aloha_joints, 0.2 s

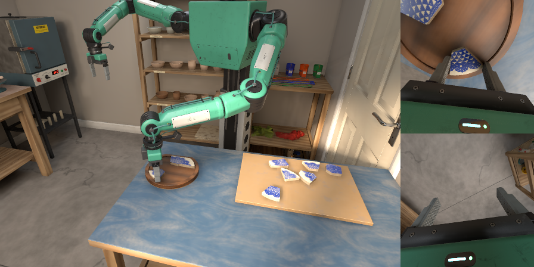R joints 5 104 -24 110 97 -67 15, 421 -573 240, 0 0 -100, 0 100 0, 110. L joints 60 12 -74 57 60 -82 0, 693 77 32, -1 0 -100, 68 73 0, 62. Torso joints 800. Base. Camera 1214 635 611, -72 -50 -48, -56 83 -1
[1.041, 0.211, -1.283, 1.003, 1.052, -1.429, 0.003, 0.56, 0.083, 1.815, -0.422, 1.919, 1.698, -1.176, 0.262, 1.00, 0.800, 0.000, 0.000, 0.000]

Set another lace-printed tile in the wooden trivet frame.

[1.041, 0.208, -1.284, 0.998, 1.052, -1.429, 0.001, 0.68, 0.082, 1.814, -0.420, 1.918, 1.697, -1.177, 0.261, 1.00, 0.800, 0.000, 0.000, 0.000]
